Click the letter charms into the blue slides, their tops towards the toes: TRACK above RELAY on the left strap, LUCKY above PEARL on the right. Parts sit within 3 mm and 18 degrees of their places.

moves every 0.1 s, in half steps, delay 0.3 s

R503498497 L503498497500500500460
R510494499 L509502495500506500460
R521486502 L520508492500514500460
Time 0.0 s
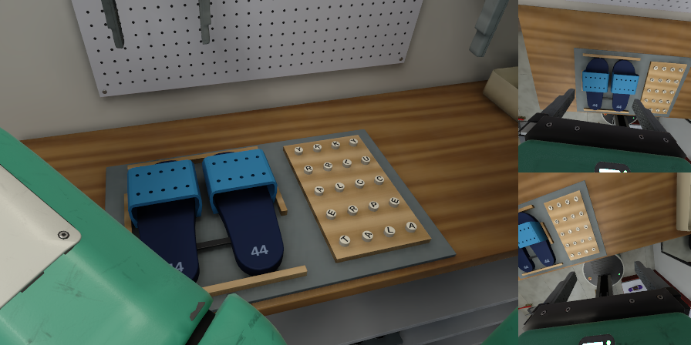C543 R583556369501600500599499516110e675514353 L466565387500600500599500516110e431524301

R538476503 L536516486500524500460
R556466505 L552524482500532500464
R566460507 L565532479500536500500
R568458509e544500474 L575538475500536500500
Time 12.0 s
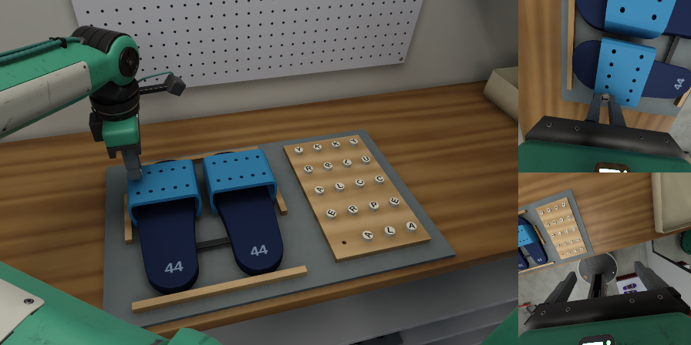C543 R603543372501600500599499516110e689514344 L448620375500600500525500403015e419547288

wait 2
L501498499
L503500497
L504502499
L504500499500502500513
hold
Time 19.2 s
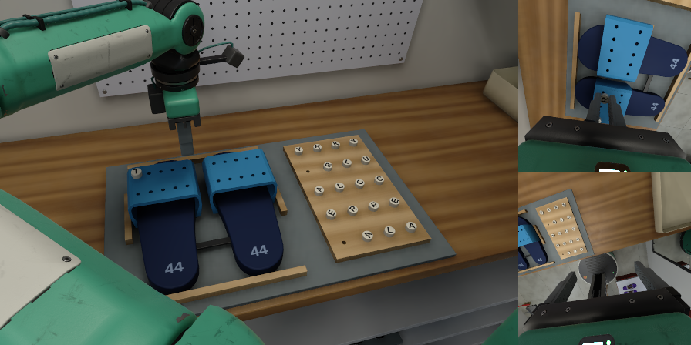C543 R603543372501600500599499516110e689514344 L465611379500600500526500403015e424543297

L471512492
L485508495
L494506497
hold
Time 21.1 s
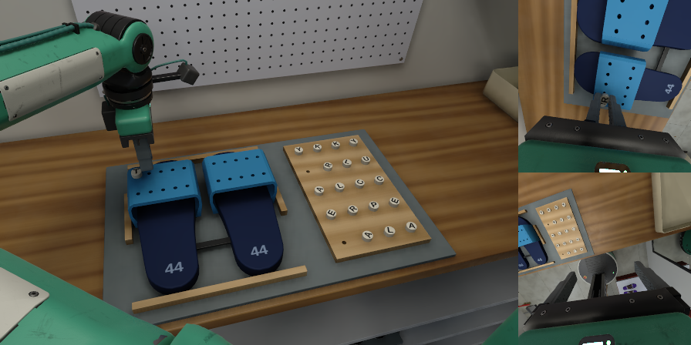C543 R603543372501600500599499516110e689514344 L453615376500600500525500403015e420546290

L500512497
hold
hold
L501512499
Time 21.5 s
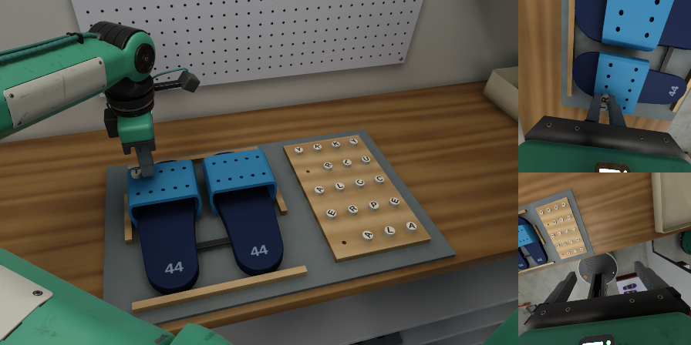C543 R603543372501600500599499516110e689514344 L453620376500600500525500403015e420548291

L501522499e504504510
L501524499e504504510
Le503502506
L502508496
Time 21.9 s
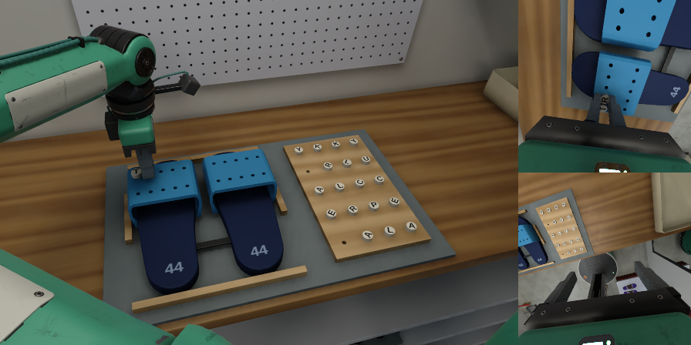C543 R603543371501600500599499516110e689514345 L453620376500600500525500403015e420548291

L502494496
L502490496
hold
L503490497
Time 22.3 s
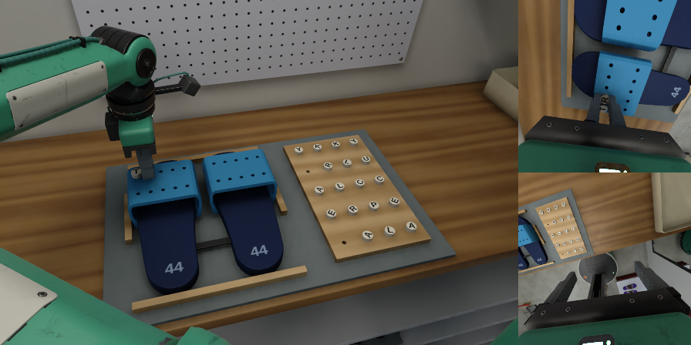C543 R603543372501600500599499516110e689514345 L453620376500600500525500403015e421547291

hold
hold
hold
hold
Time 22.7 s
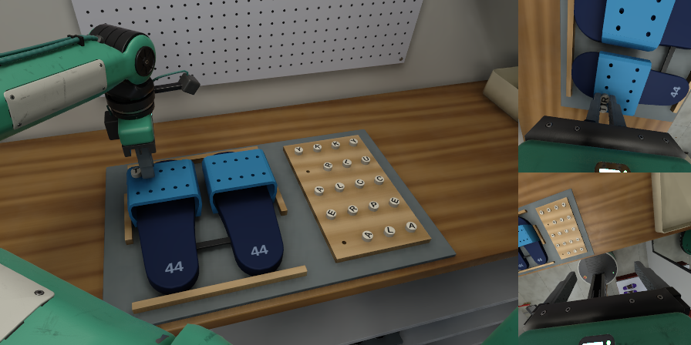C543 R603543371501600500599499516110e689514344 L453620376500600500525500403015e420547291

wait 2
L501498499
L504500499
L504502499
L504500499500500500513
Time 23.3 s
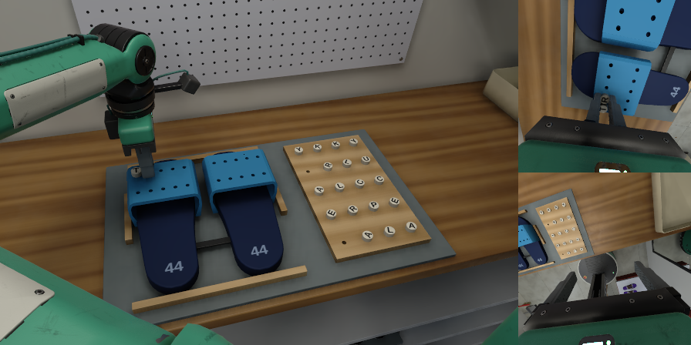C543 R603543372501600500599499516110e689514344 L453620376500600500525500403015e420547291

L503498497
L503498497
hold
L501498499
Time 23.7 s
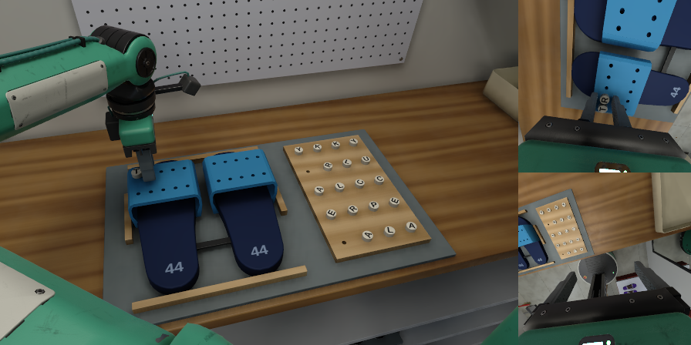C543 R603543372501600500599499516110e689514344 L453620376500600500525500403028e421547291

L501488499
L504476499
L521468499500494500500
L545468499500488500500
L572472502500480500500
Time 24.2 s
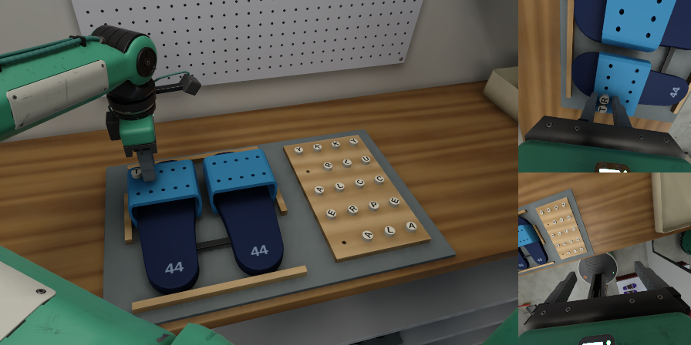C543 R603543372501600500599499516110e689514344 L453620377500600500525500403028e421547291

L590478504500476500500e522480542
L603484503499474501500e529476552
L607488505499474501500
L609494503500474500500
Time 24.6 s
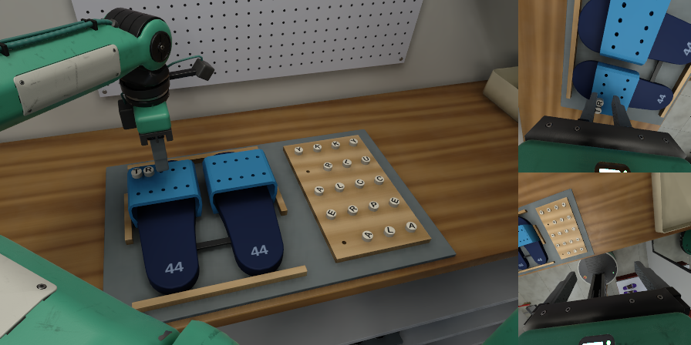C543 R603543372501600500599499516110e689514344 L464613377500600500535500406028e423544296

L609500503500474500500
L609504503501474499500e547492566
L607506505501474499500e554488567
L605512504500474500500e555494566
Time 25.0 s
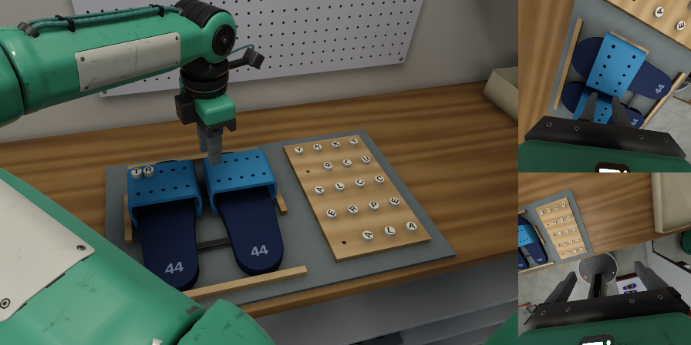C543 R603543372501600500599499516110e689514344 L483611378500600500550500413028e429541305

L605520504500474500500e558506566
L602530504500474500500e564510566
L595542503501474499500e564514561
L581554502501474499500
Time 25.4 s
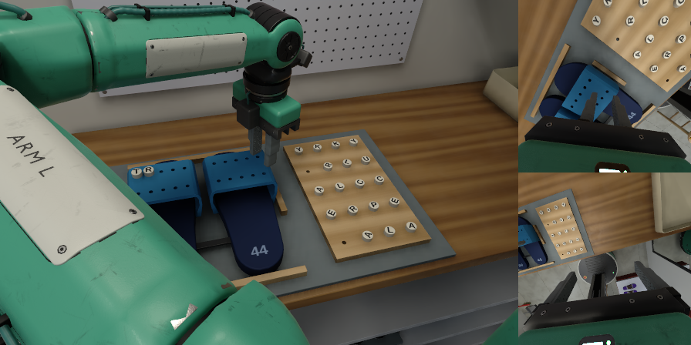C543 R603543372501600500599499516110e689513344 L509614379500600500567500426028e442539322

L562562503501476499500
L535560500500480500500
L516550499500484500500
L504534499501490499500
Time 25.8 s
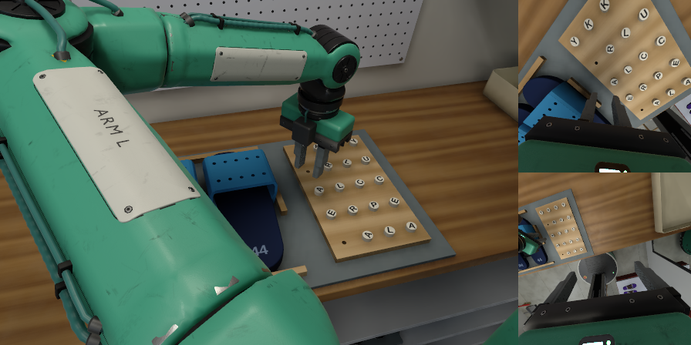C543 R604543372501600500599499516110e689514344 L527624380500600500580500440028e454544332

L500522497501494499500
L499510499
hold
L500500497
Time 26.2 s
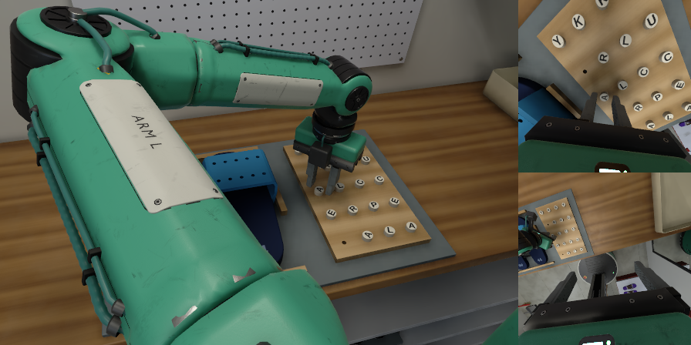C543 R603543372501600500599499516110e689514344 L531633381500600500585500448028e456548335

hold
hold
hold
hold
L499498499
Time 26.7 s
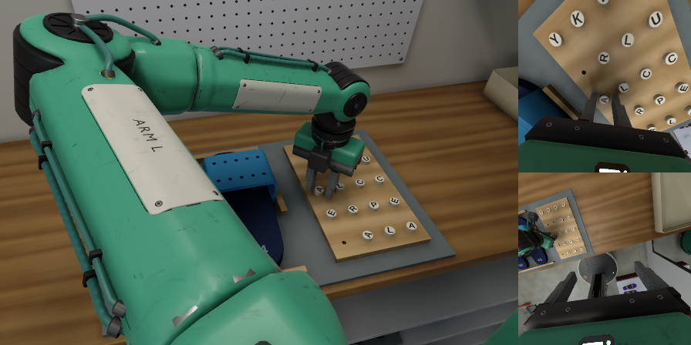C543 R603543372501600500599499516110e689514344 L531635381500600500586500449028e456549335

L496498498
hold
hold
hold
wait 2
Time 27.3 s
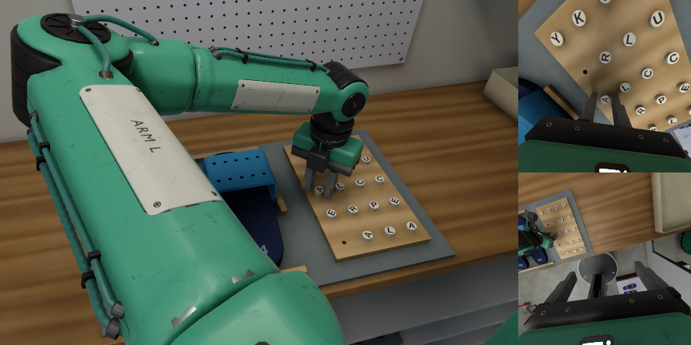C543 R603543372501600500599499516110e689514344 L530635381500600500586500449028e456549334

hold
L500498497500500500472
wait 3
L499494499
L499482499
L499464499500502500500e496480496
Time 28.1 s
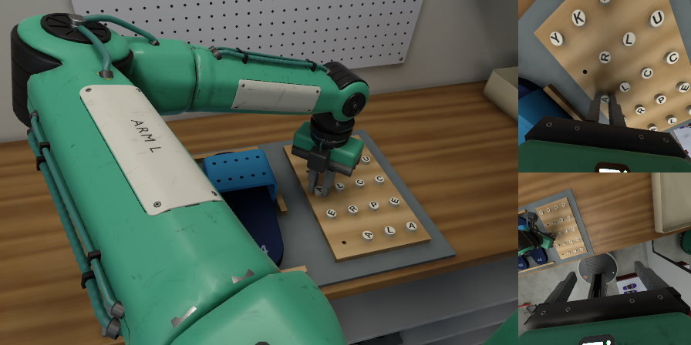C543 R603543372501600500599499516110e689514344 L530635380500600500586500449015e456549335

L493444498500510500500e492470491
L476430498500518500500e484464482
L452422495500524500500e463466466
L427426494500528500500e447472451
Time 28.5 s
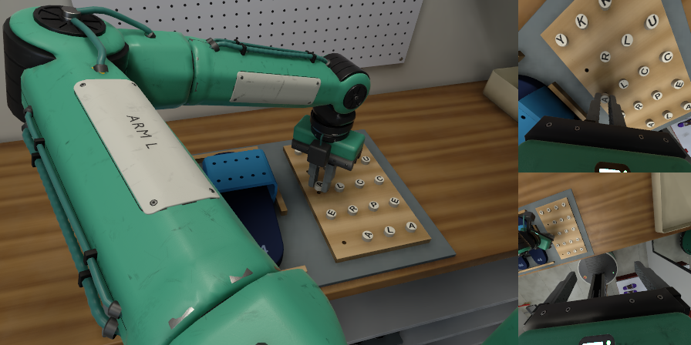C543 R603543372501600500599499516110e689514344 L530630381500600500585500448015e455547334

L407440493500530500500e443478444
L396456493500530500500
L388468494499530501500
L387480492499528501500
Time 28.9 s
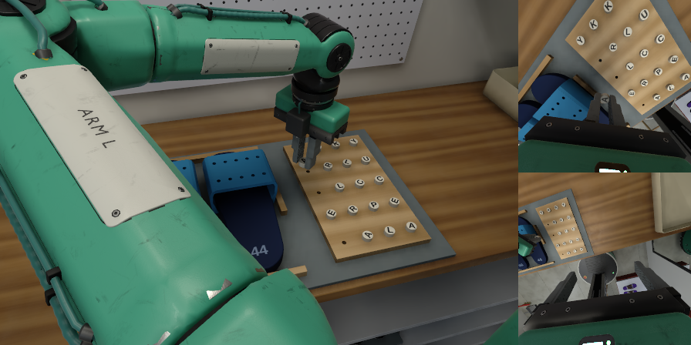C543 R603543372501600500599499516110e689514344 L516614380500600500573500431015e445538324

L383490494500528500500e449508436
L386496494500528500500e454510439
L386502494500530500500e460512442
L391508494500530500500
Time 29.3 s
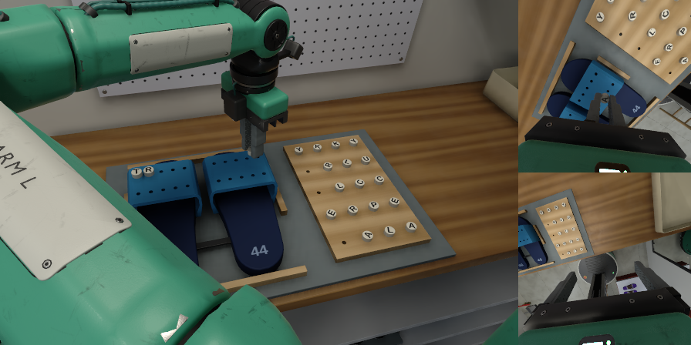C543 R603543372501600500599499516110e689514344 L492609379500600500557500418015e432539310

L397512494501530501500
L414514495500526503500
L432516494500522503500
L453516497500516500500
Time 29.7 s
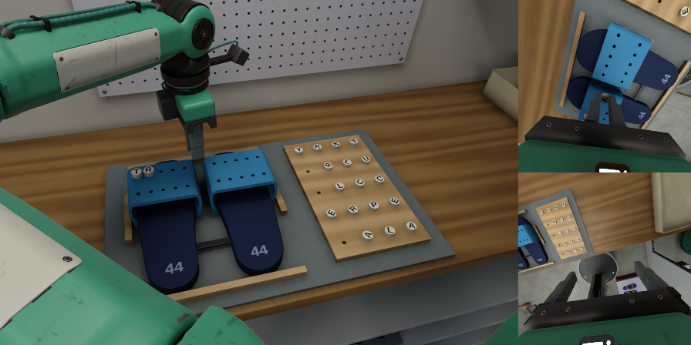C543 R603543372501600500599499516110e689514344 L469611378501600500538500407015e424543298

L475512499500510500500
L487508498500506500500
L497504497
hold
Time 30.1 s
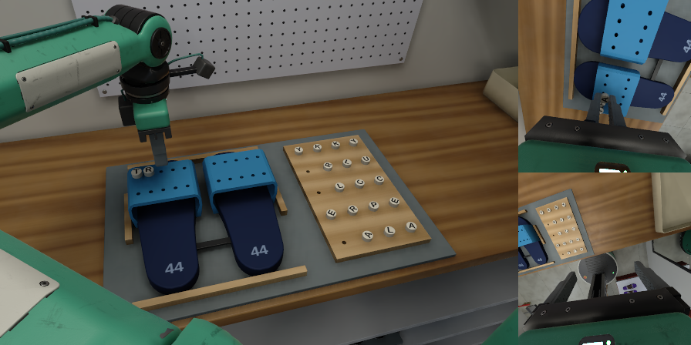C543 R603543372501600500599499516110e689514344 L458614378500600499526499404015e422546293

hold
L501498499
hold
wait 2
L503498497
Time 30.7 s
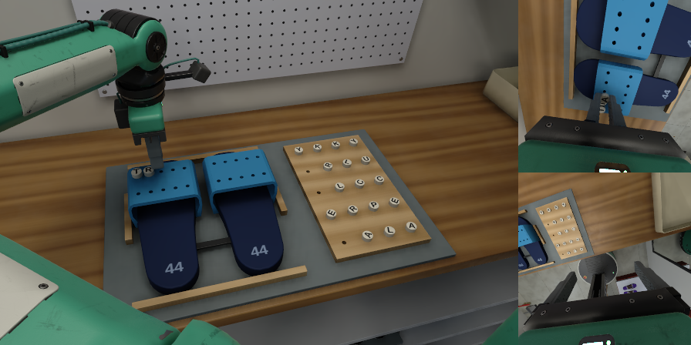C543 R603543372501600500599499516110e689514344 L457615378500600499525499403015e421546293

L504498499
L504498499
hold
hold
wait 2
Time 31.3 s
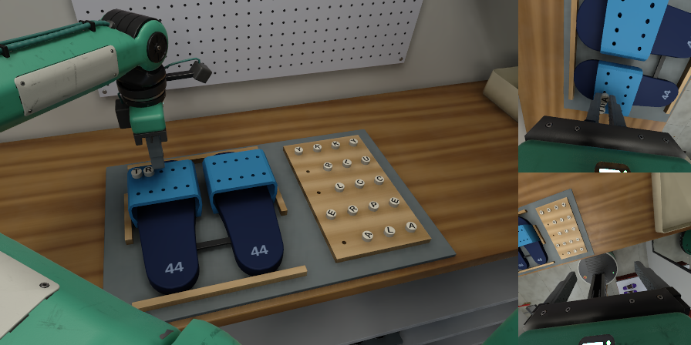C543 R603543372501600500599499516110e689514344 L458615378500600499525499403015e422546293

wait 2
L501506499e504494507
L503516500
L503520500
L501522499
L500512497
hold
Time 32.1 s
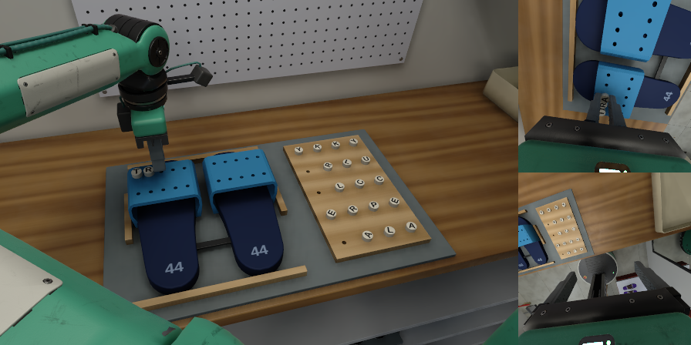C543 R603543372501600500599499516110e689514344 L458618378500600499525499403015e422546294

hold
L501512499
L501524499
L501526499
L500524497
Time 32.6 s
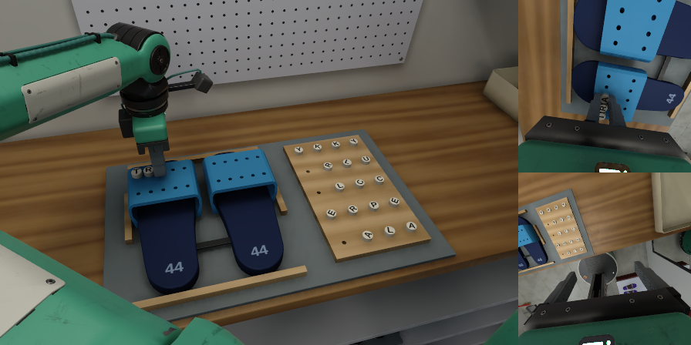C543 R603543372501600500599499516110e689514344 L458620378500600499525499403015e422547294

L500508497
L500494497
L500492497500500500500
hold
